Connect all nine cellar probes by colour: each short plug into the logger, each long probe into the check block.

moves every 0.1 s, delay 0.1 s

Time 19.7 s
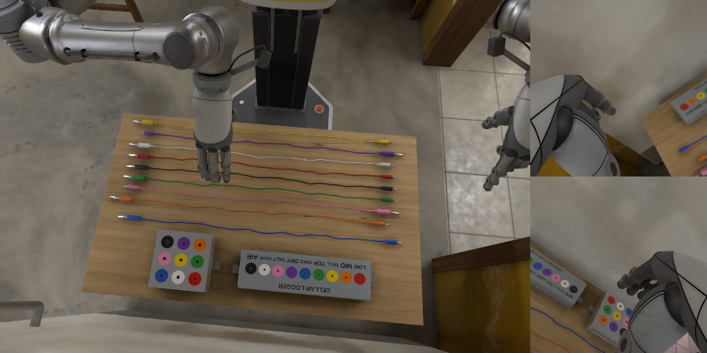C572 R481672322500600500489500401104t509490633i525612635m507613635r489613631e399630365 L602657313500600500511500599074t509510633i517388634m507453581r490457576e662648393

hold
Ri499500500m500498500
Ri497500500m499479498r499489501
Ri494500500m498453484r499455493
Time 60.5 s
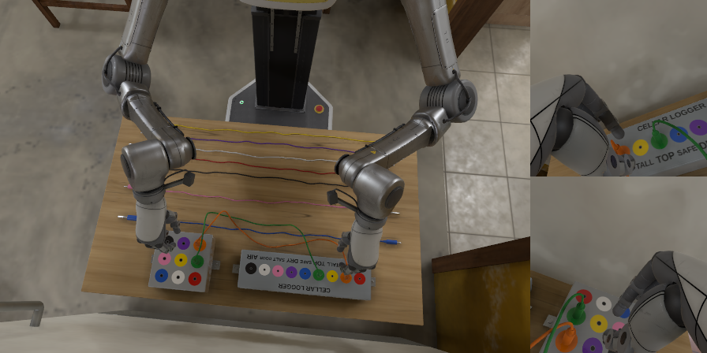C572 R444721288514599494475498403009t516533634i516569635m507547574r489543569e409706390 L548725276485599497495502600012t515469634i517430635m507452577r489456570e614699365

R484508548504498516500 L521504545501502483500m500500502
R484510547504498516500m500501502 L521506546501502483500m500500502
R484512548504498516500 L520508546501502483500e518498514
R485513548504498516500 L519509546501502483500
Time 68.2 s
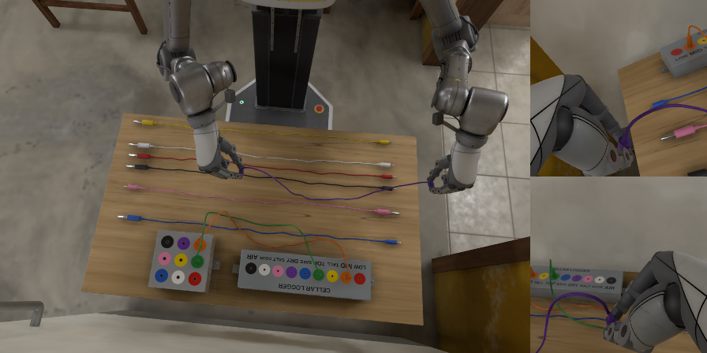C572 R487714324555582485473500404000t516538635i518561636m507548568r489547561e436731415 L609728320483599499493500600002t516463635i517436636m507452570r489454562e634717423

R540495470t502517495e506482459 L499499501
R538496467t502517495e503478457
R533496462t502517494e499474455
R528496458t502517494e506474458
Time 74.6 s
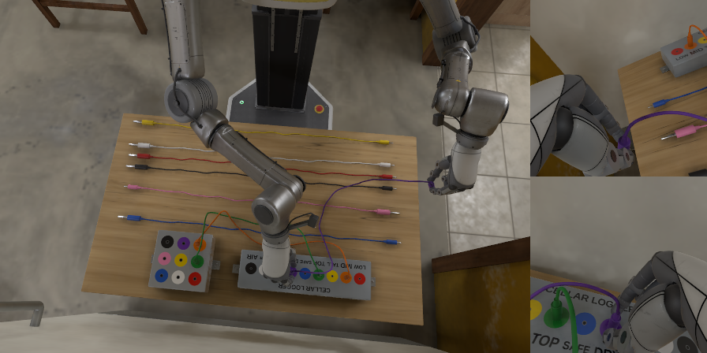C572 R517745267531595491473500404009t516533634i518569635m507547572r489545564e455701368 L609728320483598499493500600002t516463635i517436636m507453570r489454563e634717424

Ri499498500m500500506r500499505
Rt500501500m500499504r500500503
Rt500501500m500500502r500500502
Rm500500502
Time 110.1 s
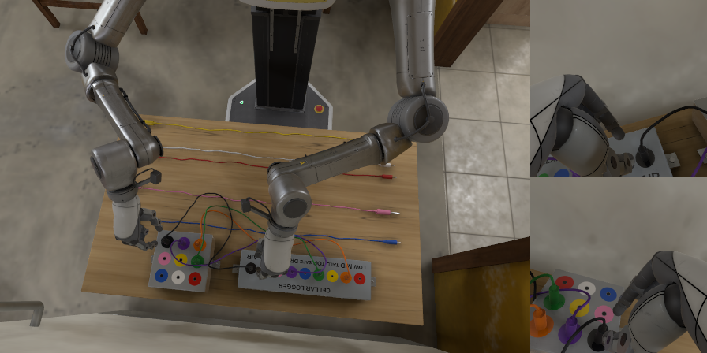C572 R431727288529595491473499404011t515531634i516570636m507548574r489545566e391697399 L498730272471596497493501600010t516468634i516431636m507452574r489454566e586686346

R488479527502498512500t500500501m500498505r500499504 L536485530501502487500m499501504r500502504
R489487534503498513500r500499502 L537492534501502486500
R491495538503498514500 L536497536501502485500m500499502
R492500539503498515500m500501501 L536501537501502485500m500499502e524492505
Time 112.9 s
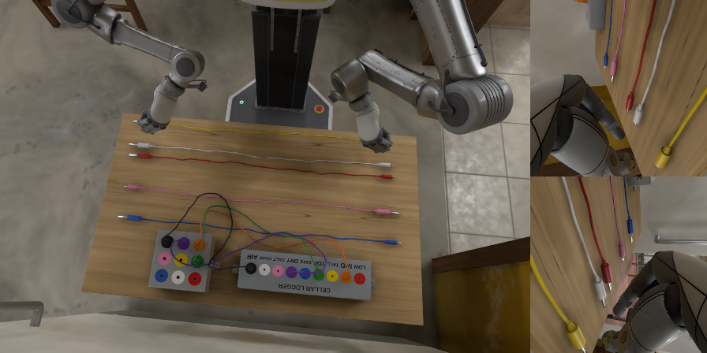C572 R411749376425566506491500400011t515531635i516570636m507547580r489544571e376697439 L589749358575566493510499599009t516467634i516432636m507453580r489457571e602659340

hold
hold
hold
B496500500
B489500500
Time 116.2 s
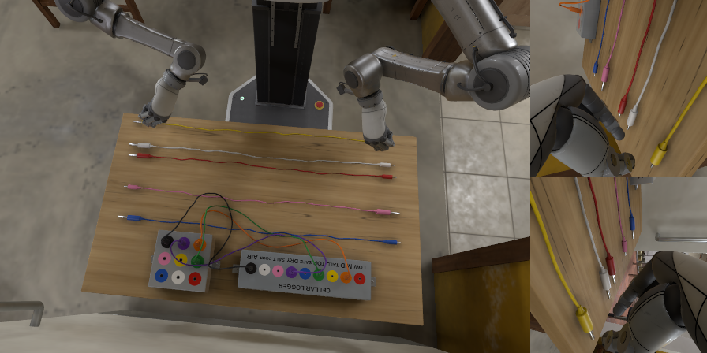C572 R411749382425566507491500400011t515531635i516570636m507547580r489544571e377697445 L589749359565575494518492598009t516467634i516432636m507453580r489457571e616651349

Le538525528
Le538529533
Le535530535
Le531530536
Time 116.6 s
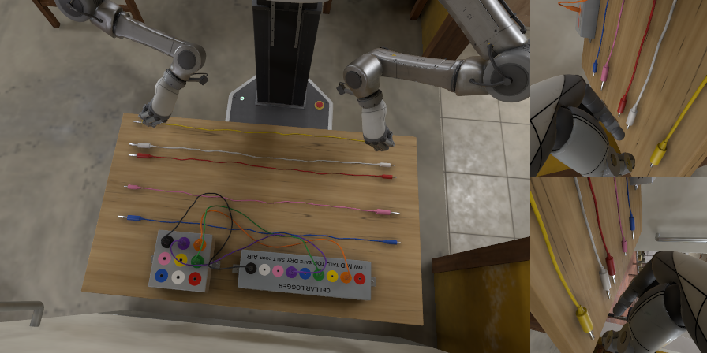C572 R412749382425566507491500400011t515531635i516570636m507547580r489544571e377697445 L589749359566575495517492598009t516467634i516431636m507453580r489457571e629660359

Le526531537
Le522531537
Le519531538
Le515531538
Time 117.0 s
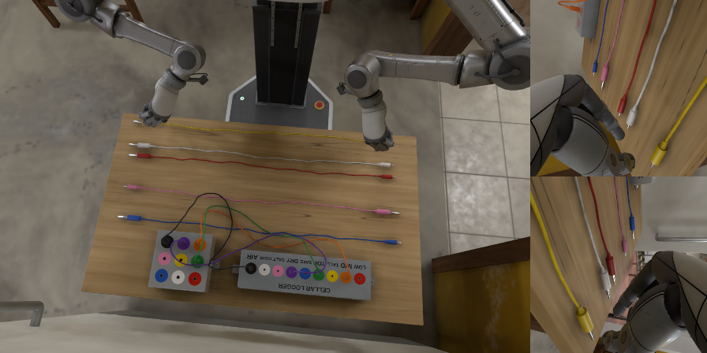C572 R412749382425566507491500400011t515531635i516570636m507547580r489544571e377697445 L589749359565575495517492598009t516467634i516431636m507453580r489457571e641673374

Le512531538
Le508532539
Le505532540
Le501533541
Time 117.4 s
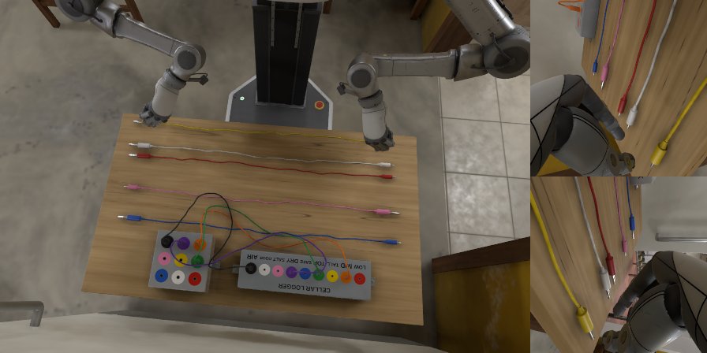C572 R412749382425566507491500400011t515531635i516570636m507547580r489544571e377697445 L590749359565575495517492598009t516467634i516431636m507453580r489457571e646686390

Le498534542
Le494534543
Le490534543
Le490526533
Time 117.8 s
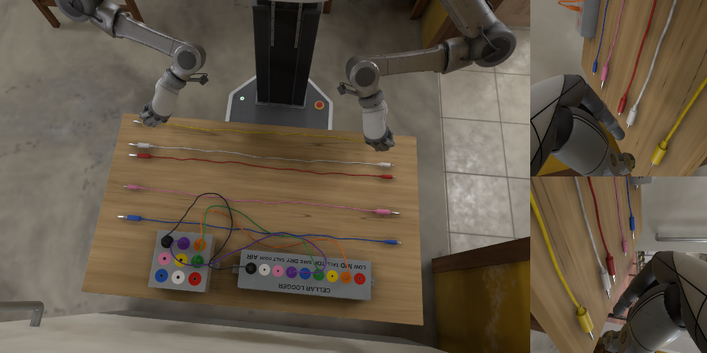C572 R412749382425566507491500400011t515531635i516570636m507547580r489544571e377697445 L590749359565576495517492598009t516467634i516431636m507453580r489457571e646700408

hold
hold
hold
hold
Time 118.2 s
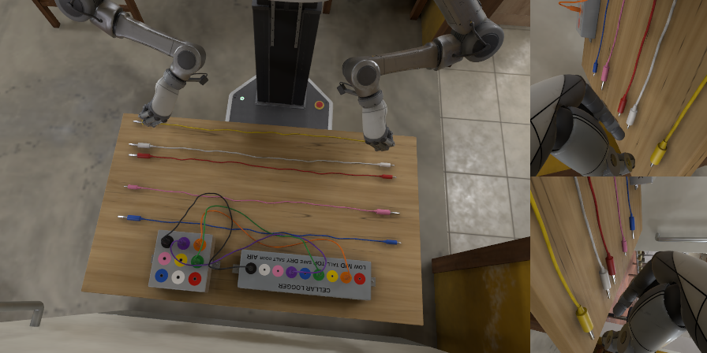C572 R412749382425566507491500400011t515531635i516570636m507547580r489544571e377697445 L589749359565575494518492598009t516467634i516432636m507453580r489457571e643707417

R501507501500500504500 L500505505497498493500
R501515501501499507500 L499511509494497487500e479522507
R501518501501499507500 L498515510493496484500e473529513
R501517501500500506500e511515501 L498516509493496485500e473527515
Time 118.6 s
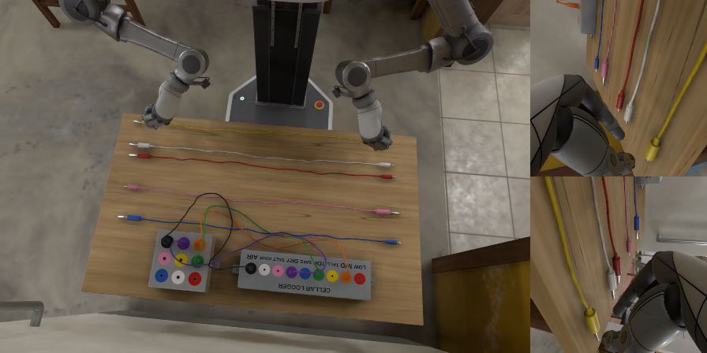C572 R412753382421561507492500400011t515531635i516570636m507547580r489544571e379699444 L590751361574567492514496599009t516467634i516432636m507453580r489457571e639711418

R501515501500500504500e511514507 L499517507495497490500e480520517
R501512501e508510508 L500517504e487513519
R501508501e504505505 L501514502e492508516
R500505501 L501509502e495506512
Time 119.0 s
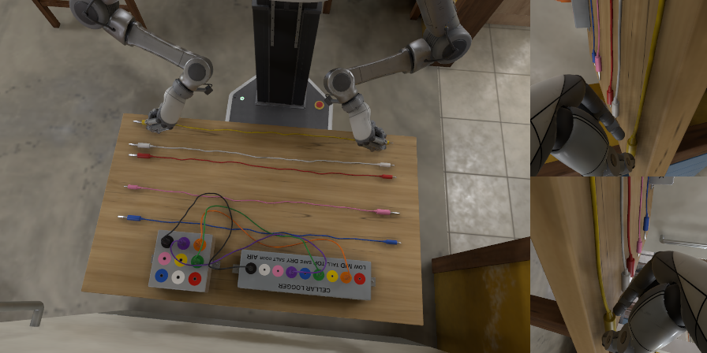C572 R412759382418557507492500400011t515531635i516570636m507547580r489544571e383705446 L590758363582557492510500599009t516467634i516432636m507453580r489457571e631720425

L500504501e498503506
R500501501
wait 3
Rt500503500i500498500 Lt500498500i500502500
Rt501506500i501494500 Lt501495500i501505500
Li501506500
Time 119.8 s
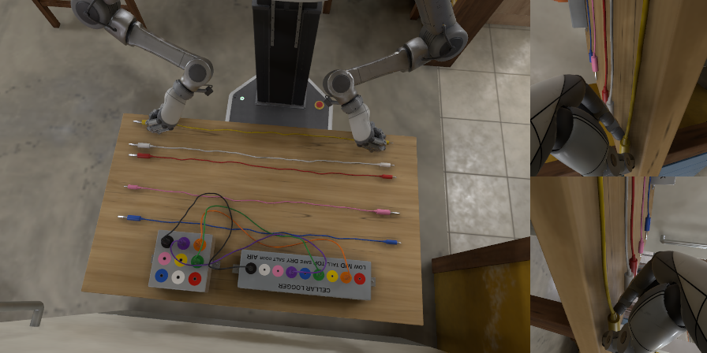C572 R412760382418557507492500400011t515531635i516570636m507547580r489544571e384705446 L590760364582557491510500599009t516467634i516432636m507453580r489457571e629721428

Rt501508499i501493499 Lt501493500i501507500
Rt501508499i501492499 Lt501493499i501508499
Rt501508499 Lt501492499i501509499
Ri501493499 Lt501492499i501509499
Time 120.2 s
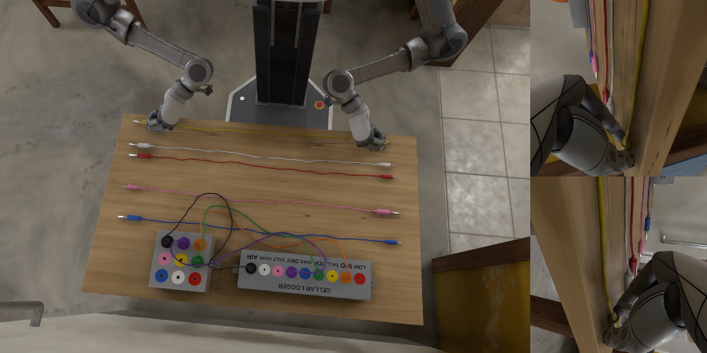C572 R412760382418557507492500400005t516535635i517565636m507547580r489544571e384705446 L590759363582557491510500599004t516465635i517435637m507453580r489457571e629721428

Rt501506498i501495498 Lt501492499i501509499
Rt501511496i502489496m500500498r500500498 Lt501492498i502509497
Rt502517494i503485494m500500496r500500497 Lt501487495i502513495m500500497r500499497
R501500500t502517495i503485495r500500497 L500501501t502482493i503516493r500500497
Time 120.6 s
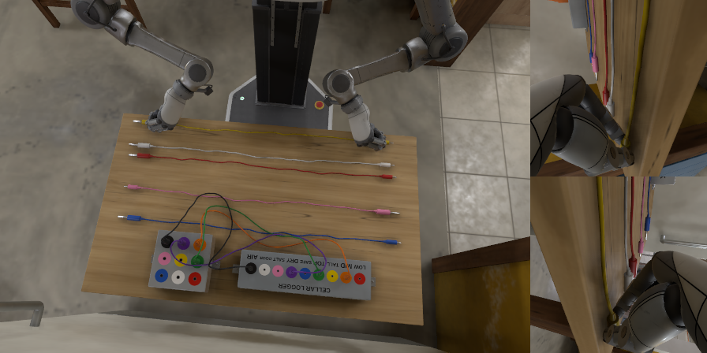C572 R412760382418557507492500400003t516536635i517564636m507547580r489544570e384705446 L589759363582557491510500599001t516463636i517439637m507453580r489457571e629721428

R503495500t502516495m500500497r500500497 L498496501t502481494m500500496r500500497e496503506
R506488498500500499500t501515495m500500497r500500497e503504504 L495489499500500501500t502482494i503514494m500500497r500500497e490508511
R508479494499500496500t501513496i501487495m500500497r500500497e504505506 L492479494500500505500t501485495i502513495m500500497r500500497e486510513
R509472490498501492500t501508498i501491497m500500497r500501497 L490473490500499509500t501490497i501509497m500500497r500500497e480513514
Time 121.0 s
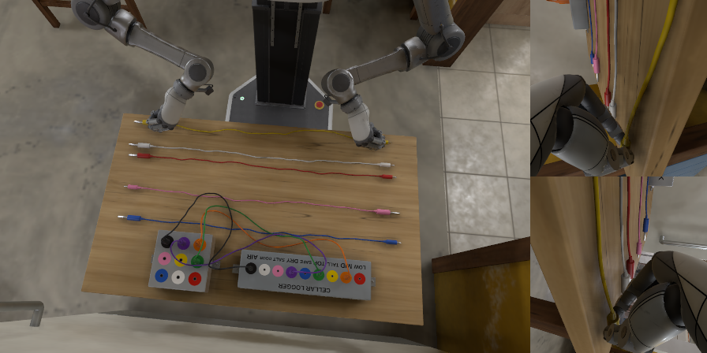C572 R413758381418557507492500400001t516538634i518563636m507547575r489544566e384706446 L588758363581557492510500599000t516462635i518439636m507453575r489456567e627723430

R510466482498501488500t501507498i501492498m500500497r500501497 L488469482500499512500t501491497m500500497r500499497e472516512
R510463475498501485500t501507498m500500497 L486467475500499515500t501489497i502511497m500500497r500499497e461520507
R510462469497502483500m500501498r500501499 L486466468499499517500t501487496i502512496m500500497e460518494
R509461465496502482500 L487467465499498518500t501486496i502514495m500500497r500499498
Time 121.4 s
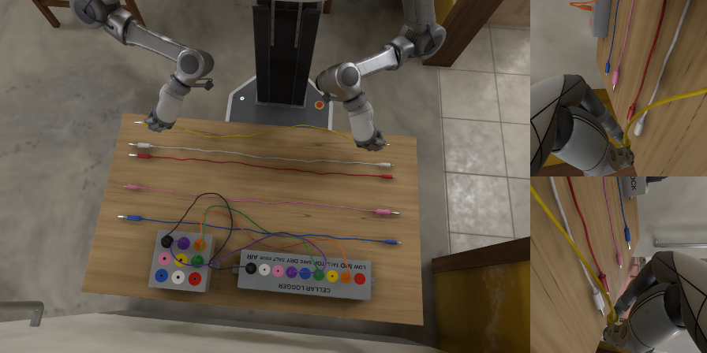C572 R417745373429570506490499400002t516537635i518564636m507547571r489545563e383705444 L583746356570571494509500600000t516462635i517439636m507453572r489455563e615730435

R509462463496502482500t501508498 L488469462499498518500t502485495i503515494m500499498
R509464462496502482500 L488471462499499518500t502486496i503513495m500499498
R510465461496501482500 L488472461499499518500t502487496i502511496r500499499
R509466460496501482500t501509497e499488472 L488473460499499519500t502486496i501513496m500499499
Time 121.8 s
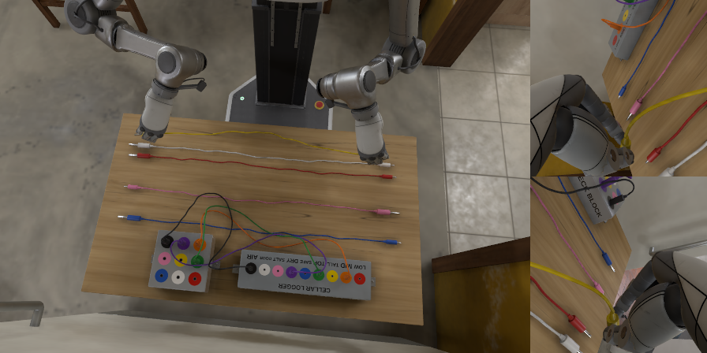C572 R421730357450587504486497401003t516537635i518563636m507548570r489545562e383702435 L576734340549587495505502600000t516462635i518439636m507452569r489454561e603733422

R509469460496502482500e498487471 L488475460499498519500t502485495i501515494
R508470459496502482500t502510497i501490497m500500499r500501499 L488477459499498518500t502484495i502517494
R509472458496501481500t501511497i501489496 L488478458499499518500t502484495e485489461
R510474457496501481500t502513496i502487495m500500498r500501499 L489479458499499519500t502484495e492485462
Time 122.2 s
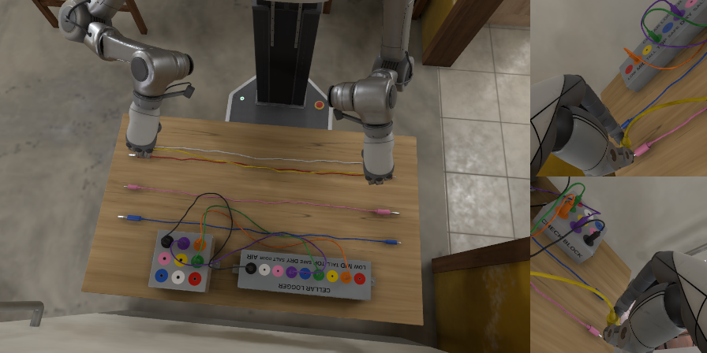C572 R426718340475597501483496402003t516537634i518564636m507548570r489546562e383698423 L569724322524597497502503600000t516462635i517439636m507451568r489454560e593731405

R511477457496502482500t502514496i502486495r500500499 L489481458499498519500t502484495e490485466
R512479456496502482500t502516495i502485495 L488483457499498518500
R512482454496502482500t502516495 L487486456499498518500
R512485454496502482500t502516495 L487488456499498519500e493484473
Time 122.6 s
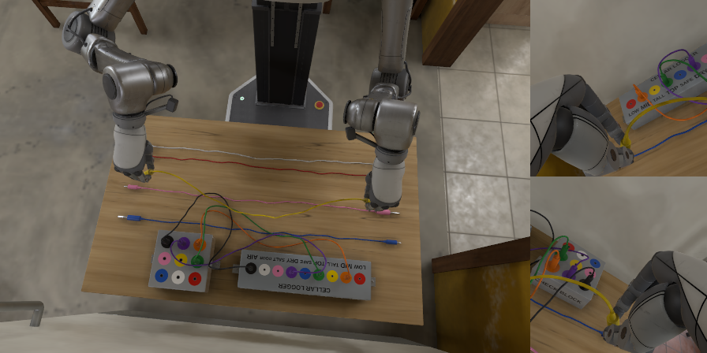C572 R431708320502600496480497402002t516537634i517563636m507548568r489546561e388698412 L563716304497600497499503600000t516462635i517439636m507451568r489454560e587725390

R514489453496502482500t502515495 L486491456499498519500e501483475
R515493453496502482500 L487495456499498518500
R516499453496502482500 L487501456499498518500
R516505454495503481500 L486506456499498519500e495487483
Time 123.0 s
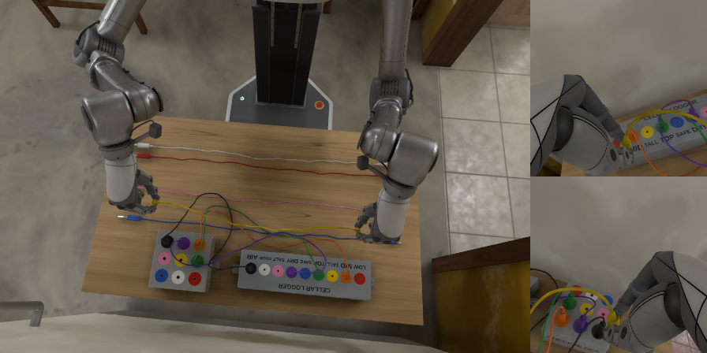C572 R438703300528596492477499403002t516538634i517563636m507548568r489546561e396698400 L555712285471596498497501600000t516462635i517439636m507451568r489454560e584718379

R515517458496503482500 L487517460499497519500e502491489
R513527464496503484500 L490527466499497517500e499495494
R509535475497502490500 L494535477498498512500
R506538486498501496500 L496536487
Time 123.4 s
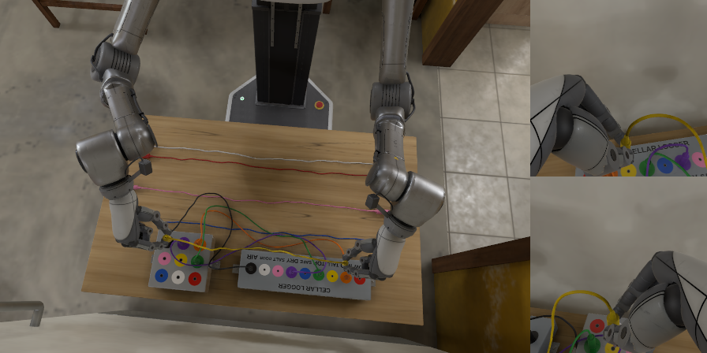C572 R444708281552584486474501404002t516538634i517563636m507548568r489546561e406702393 L548718267447585498494499600000t516462635i517439636m507451568r489454560e583713373

R503537495 L498535495499499501500
R501533499 L499531499e504503504
R500526500t502513496i502487495 L501526501t502486496i502514495e511502504
R501519501t501508498i501491497 L502520502t502487496i502513495e508501503
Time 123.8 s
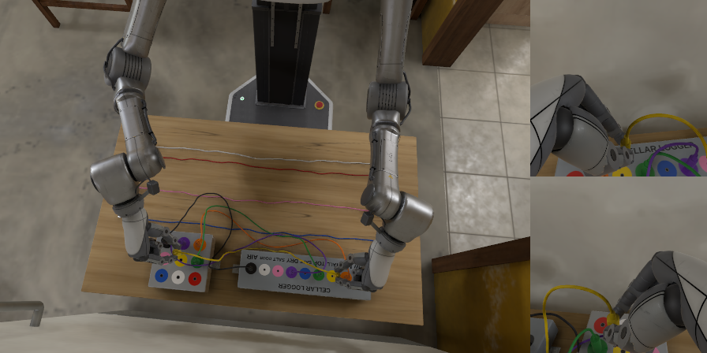C572 R446722277555582485473500404002t516538634i517563636m507548568r489546561e412706394 L546732263443582497494500600000t516462635i517439636m507451568r489454560e582715375

R501511502t501507498i501493497 L502510501t502489497i502511496
Rm500500501r500500501 Lt501491497i501508497
Rm500500502 L500499501m500501501r500500501
Ri501492498 Lm500501502
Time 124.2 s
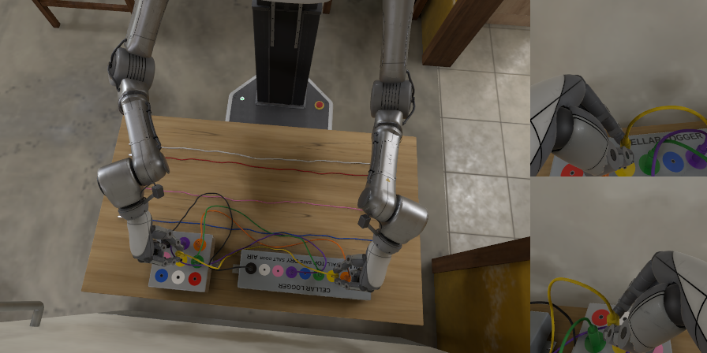C572 R446728276555582484473500404003t516537635i517563635m507548568r489546561e413708395 L546737263443582496493500600001t516462635i517439636m507451568r489454560e584716376

Lr500501502
hold
hold
L500498502
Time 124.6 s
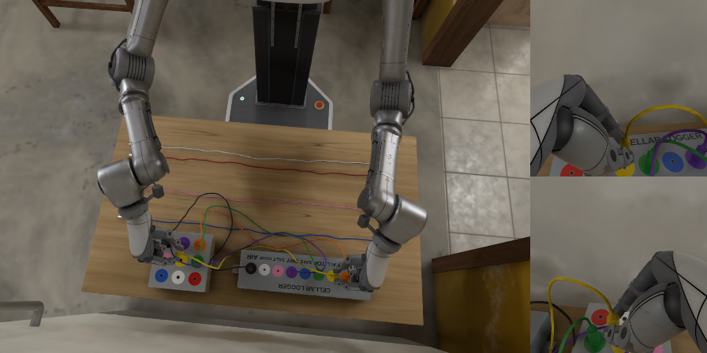C572 R446728277555582484473500404003t516537634i517564636m507548570r489546562e413708395 L546737263443582496493500600000t516462634i517438636m507452570r489455562e584716376

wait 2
L500499501
hold
R500502501t502511497i502488496r500499501 L500502501t502488497i502513496m500500501
R501506502t502515496i503485495m500500499 L501506502t502485495i503517494m500500499r500499499
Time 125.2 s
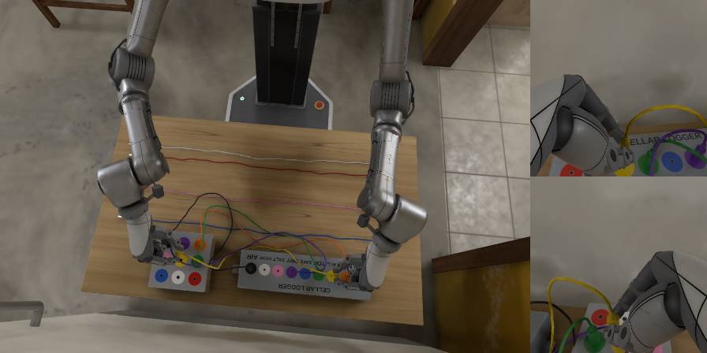C572 R446728276555582484473500404003t516537634i517564636m507548570r489546562e413708395 L546737263443582496493500600000t516462634i517438636m507452570r489455562e584716376

R501507502t502515495r500500499 L501508502t502484495
Rt502515495i502485494m500500498 L500508502t502484495r500499498
R497502499t502515495 L500507502t502484495m500499499
R493504494 L500506501
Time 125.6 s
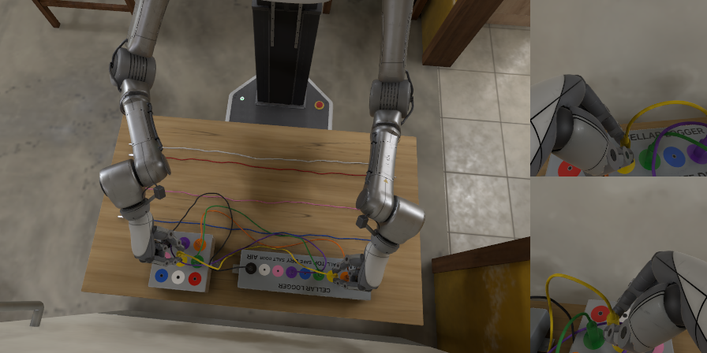C572 R446730277555582484473500404002t516538634i517563635m507548568r489546561e413709396 L546741263443582496493500600000t517462635i517439636m507452569r489453561e584716377

R492505493 L500504501t502484495i503517494
R495505497 L500504501t502484495
R499504500 L501503502t502484495
R501503501t502516495i503485495r500501499 L501500502t502481493i503520492
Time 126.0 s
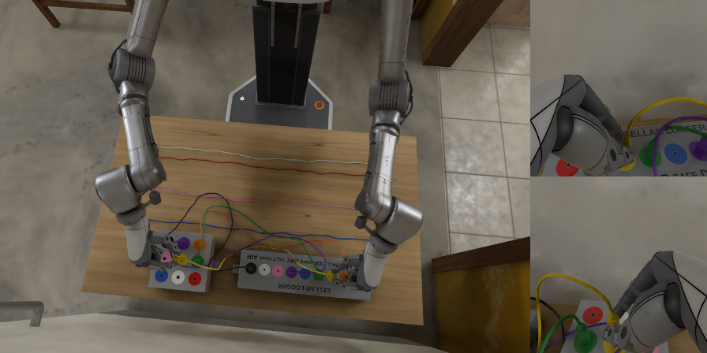C572 R443733274555582484473500404002t516538634i517563635m507548568r489546561e413708394 L546743263443582496493500600000t516462635i518439636m507451567r489453560e584717378

R501502501t502515495 Lt502477492i503523490
Rt501515495 Lt503475490i504526488
Rt502515495 Lt503478492i502523490
Rt501515495 Lt503475490i501526488
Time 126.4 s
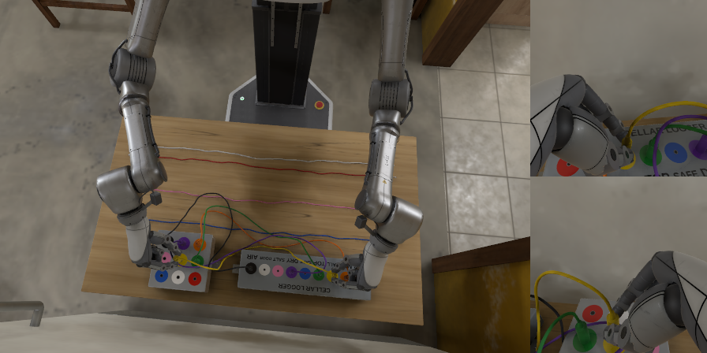C572 R443734274555582484473500404002t516538634i518563636m507548568r489547560e414708395 L546743264443582496493500600000t517461635i520439636m507451567r489453560e584717378

Rt501515495 Lt503472488i505529486
Rt501515495 Lt504468485i507532483
R500502502t501515495 L500502502t504468485
R500507502t501515495 L500504502t504468486
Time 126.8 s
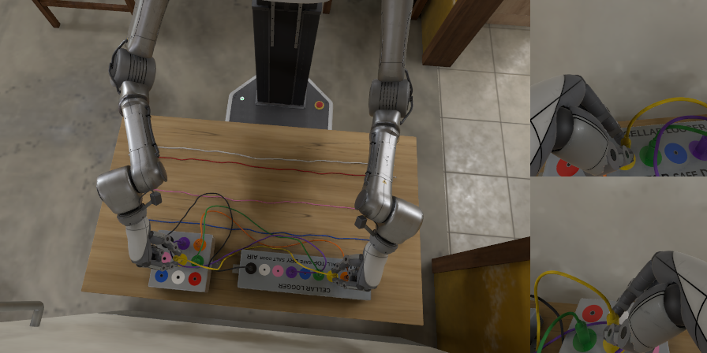C572 R443734274555582484473500404002t516538634i518563636m507548568r489547560e414708395 L546743264443582496493500600000t517461634i517440636m507451567r489453560e584717378

R500510502t501515495 L501506502t504468486
R500510501t502517495i502483494 L501508502t504468486
R500508501t502520493i502480492 Lt504468486
Rt502523492i503477491 Lt504468486
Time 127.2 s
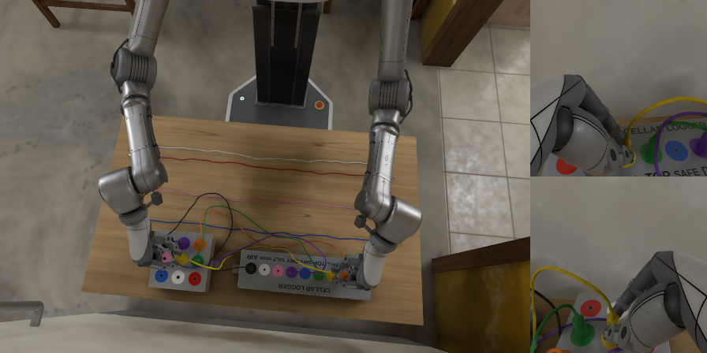C572 R443737275555582484473500404002t516538634i518563636m507548568r489547560e414709395 L546744264443582496493501600000t517461635i517440636m507451567r489453560e584717378

Rt503526490i504475489 Lt504468486
Rt503528488i504472487 L500504501t504468486
Rt504531486i503469485 Lt504467486i506532484
Rt503530487i503470485 Lt504469486i506531485
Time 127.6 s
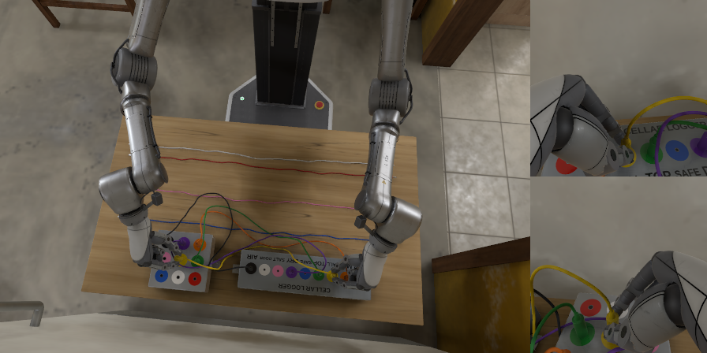C572 R443737275555582484473500404001t517539634i519563636m507548568r489547560e414709395 L546744264443582496493500600000t517461635i517440636m507451567r489453560e584717378

R501500500t502519492i502479491m500499504r500498503 L500501501t502479492i504520491m500502503r500501503
R501498500501500502500t500504498i500495498r500497508 L499498501501500498500t500495497i500504497m500504506r500501506
R503498500503500509500t499495500i498504500m499500507r500499508 L497497500501500491500t499504500i497494499m500500509r500504508
R504497500504500515500t499495500i498506500m499500505r500498507 L496497500501500485500t499505500i495494499m500499510r500502508
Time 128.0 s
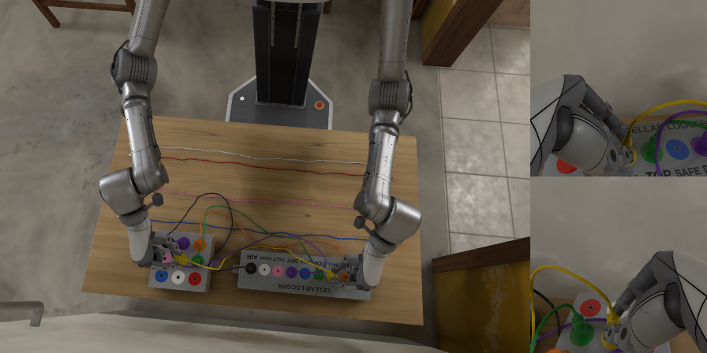C572 R443737275553584485473500404002t516537634i518564636m507547572r489544565e414709395 L546744264445584496493500600000t517462634i520438636m507454571r489455565e584717378

R504497500504500518500t499495500i498505500r500499505 L495498501501500482500i497495500m499498510
R504496500504500516500m500500502r500499503 L495498501501500483500i499498500m499499509
R503497500503500510500t500497500i499500500m500500502 L496498501501500490500
Ri500499500m500500502 Lm500499504
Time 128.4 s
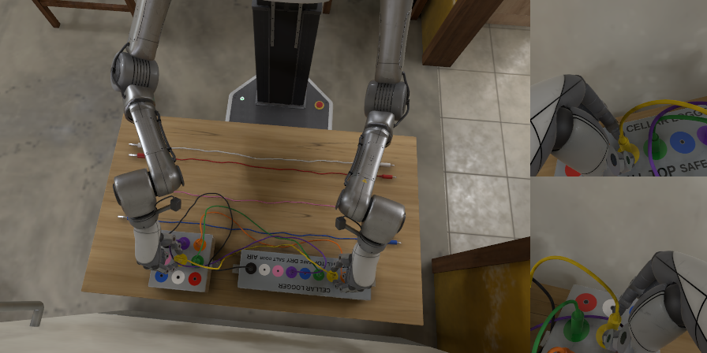C572 R444737274532594491473500404010t516532634i516569636m507547576r489543571e416706390 L545744264466594497493500600007t516466634i516433635m507453582r489456571e581715375

Rm500500502 Lt500499500
Rt500500501m500500502
Rm500500502 Lm500500501
hold
Rt500501500m500500501 Lm500500499
R499500501
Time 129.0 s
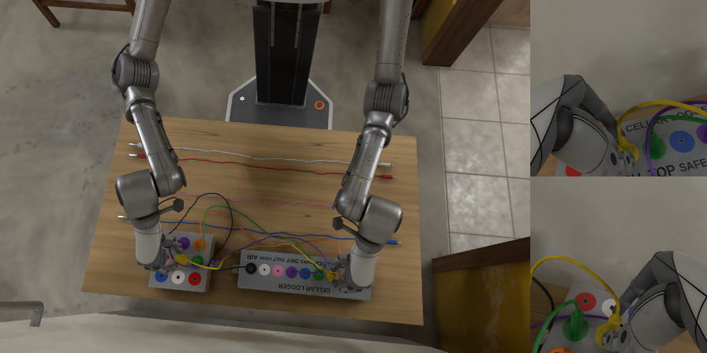C572 R444737274531595491473500404010t515532635i516568636m507547580r489543572e416705389 L545744264467594498493500600006t516465634i517433635m507453583r489456571e580715375

Lm499500499
Lm499500499
Rt500501500
Lm500500499
hold
R501498501t500502500i500499500 L500500501
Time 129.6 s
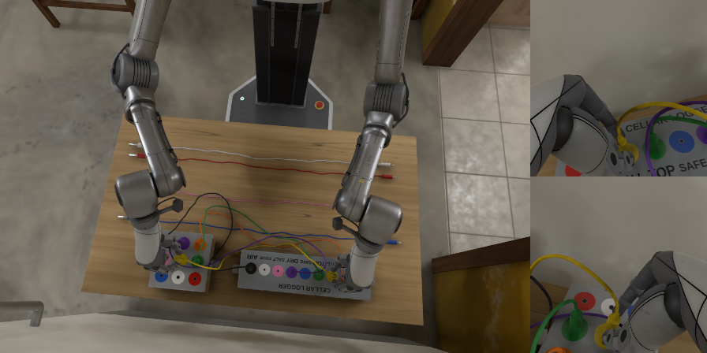C572 R443737274531595491473500404008t516533635i516568636m507547580r489543572e416705389 L545744264467594498493500600006t516465634i517434635m506453580r489456571e580715375

Rt501505500i501496500 Lt500496500i500503500
Rt501506500i501495500
Rt501506500i500495500 Lt501496500i501504500
Rt501504499i500497499 Li500504500
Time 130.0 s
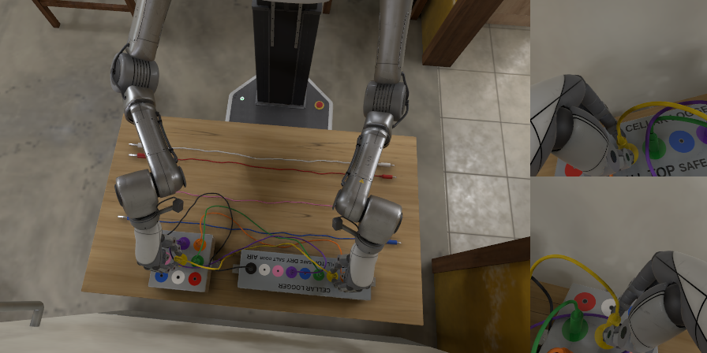C572 R444737274531595491473500404004t516536635i517565636m507547580r489543572e416705389 L545744264467594498493500600002t516463634i517436635m506453580r489456571e580715375

Rt502519493i503482493m500500498r500500498 Lt501490497i502509497r500500499
Rt504534484i506468484m500500496r500500497 Lt503474489i505525489m500500497r500500497
Rt505541478i508462478r500500497 Lt505461480i508537479
Rt505540478m500500497r500500497 Lt505460479i508538478m500500497r500500497
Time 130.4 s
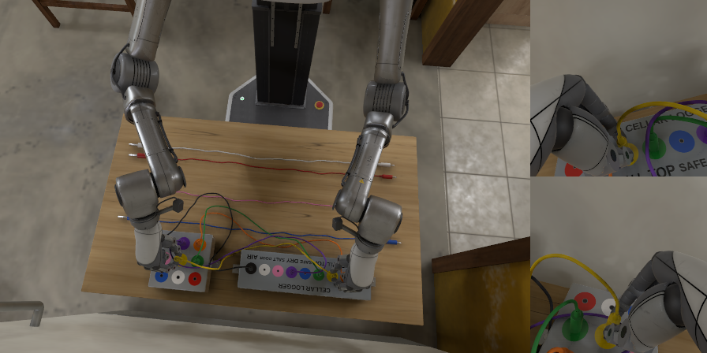C572 R444737274531595492473500404000t517539634i518563635m507547577r489543569e416705389 L545744264467594498493500600000t517460634i517438635m506453578r489456569e580715375

R500502502t505540479i507462478m500500497r500500497 L500501501t505461479m500500497r500500497
R501506503t505540479i508462478m500500497r500500497 L501505501t505461479m500500497r500500497
R501511503t505539480m500500497r500500497 L501509502t505461479m500500497r500500497
R501516503t505539479m500500497r500501497 L501512502t505461479m500500497r500499497
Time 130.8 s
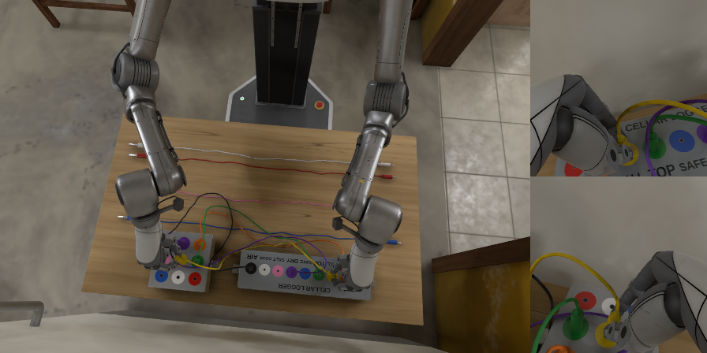C572 R444737275531595491473499404000t517539634i517563635m507547574r489543565e416706390 L545745264467594497493500600000t517459634i518438635m506452574r489456566e580715375

R501519502t505540479i508461478m500500497r500501497 L501514502t505462479m500500497r500499497
R501519502t505540479m500500497r500501497 L501515502t505462479m500500497r500499497
R501514502t505540479m500500497r500501498 L501513502t505461479m500500497
R500514502t505540479m500501497 Lt505462480m500500497r500499498
